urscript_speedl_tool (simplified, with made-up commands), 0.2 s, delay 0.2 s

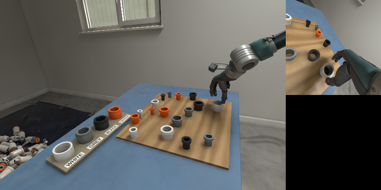R 318 332 676, 0 100 1, -11 -1 99, 66, tips 15 6 124, 23 87 126, 6 87 126, -10 40 66, -22 39 60. Base. Camera 406, -3 40 92, 100 9 0

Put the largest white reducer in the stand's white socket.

speedl(in_tool([-0.004, -0.004, 0.066, 0.00, 0.00, 0.00]), a=5)
rq_move(80)
set_thumb([0.000, 0.000, 0.000])
set_index([0.000, 0.000, 0.000])
set_middle([0.000, 0.000, 0.000])
set_ring([0.000, 0.000, 0.000])
set_little([0.000, 0.000, 0.000])
set_base([0.000, 0.000, 0.00])
